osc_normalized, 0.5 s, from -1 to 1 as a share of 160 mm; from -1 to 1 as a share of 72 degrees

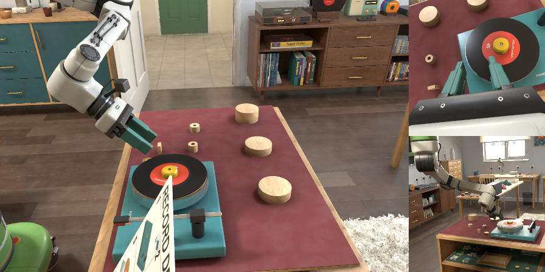R 756 -228 139, 72 -9 -69, -11 -99 1, 44. Base. Camera 869 -949 562, 3 87 -50, 100 -5 -3

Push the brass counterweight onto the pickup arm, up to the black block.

[-0.224, 0.468, -0.323, -0.003, -0.039, -0.038, 0.06, 0.000, 0.000, 0.000]
